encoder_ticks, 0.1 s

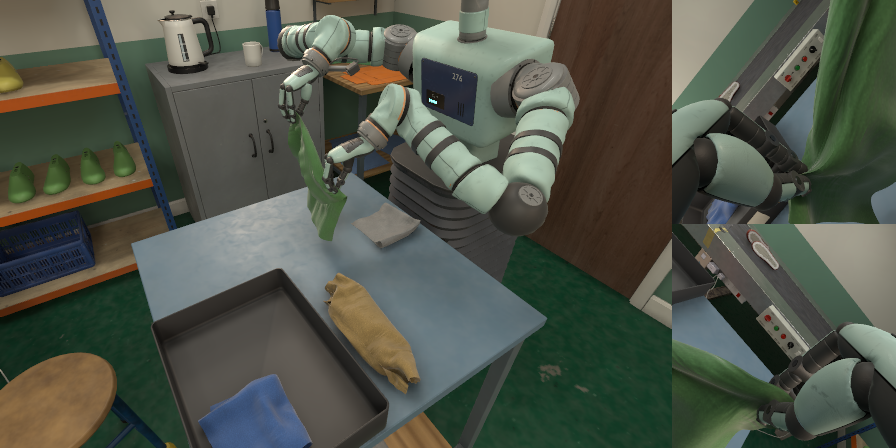R joints 90 54 -55 123 87 -112 113, 515 -74 258, 23 3 -97, 96 12 23, 0, tips 12 30 105, 18 39 105, 4 40 106. L joints 63 45 -42 126 71 -118 105, 513 100 167, 21 -3 -98, -97 10 -21, 0, tips 14 -33 105, 18 -44 106, 5 -41 104. Torso joints 200. Base. Camera 858 672 576, -41 -68 -60, -85 52 -1
3075,2658,1426,3448,3036,769,3333,0,12,30,105,18,39,105,4,40,106,2770,2564,1575,3485,2858,701,3238,0,14,-33,105,18,-44,106,5,-41,104,200,0,0,2048

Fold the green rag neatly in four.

3090,2667,1428,3462,3057,756,3349,0,16,59,91,15,22,95,4,31,100,2780,2566,1576,3495,2883,678,3259,0,16,-61,91,15,-24,96,4,-35,101,200,0,0,2048
